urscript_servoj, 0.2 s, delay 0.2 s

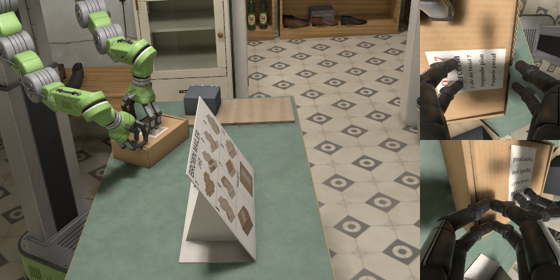R joints 16 21 25 54 90 -134 -45, 579 -179 85, 4 64 -77, 3 77 64, 0, tips 19 -6 145, 18 7 146, -18 9 147, -18 -3 144. L joints -30 33 25 45 62 -144 86, 518 -85 94, -17 0 -99, -99 5 17, 80, tips 18 42 146, 18 -53 147, -18 -50 147, -18 43 147. Torso joints 784. Base. Camera 1616 -1397 949, -47 74 -49, 86 50 -6
servoj([0.2807, 0.3582, 0.4369, 0.9455, 1.5729, -2.3398, -0.7784]) # right
rq_move(255) # right
set_thumb([0.019, -0.006, 0.145]) # right
set_index([0.018, 0.007, 0.146]) # right
set_middle([-0.018, 0.009, 0.147]) # right
set_ring([-0.018, -0.003, 0.144]) # right
servoj([-0.5308, 0.5695, 0.4375, 0.7852, 1.0877, -2.5159, 1.5084]) # left
rq_move(94) # left
set_thumb([0.018, 0.042, 0.146]) # left
set_index([0.018, -0.053, 0.147]) # left
set_middle([-0.018, -0.050, 0.147]) # left
set_ring([-0.018, 0.043, 0.147]) # left
set_torso([0.784])
set_base([0.000, 0.000, 0.0000])

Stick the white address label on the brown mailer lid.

servoj([0.2785, 0.3717, 0.4236, 0.9298, 1.5694, -2.3332, -0.7864]) # right
rq_move(254) # right
set_thumb([0.019, 0.018, 0.131]) # right
set_index([0.018, -0.027, 0.123]) # right
set_middle([-0.018, -0.028, 0.122]) # right
set_ring([-0.018, 0.027, 0.123]) # right
servoj([-0.5034, 0.7638, 0.2550, 0.6648, 0.9963, -2.3863, 1.3791]) # left
rq_move(112) # left
set_thumb([0.018, 0.043, 0.146]) # left
set_index([0.018, -0.044, 0.148]) # left
set_middle([-0.018, -0.052, 0.147]) # left
set_ring([-0.018, 0.043, 0.146]) # left
set_torso([0.783])
set_base([0.000, 0.000, -0.0004])
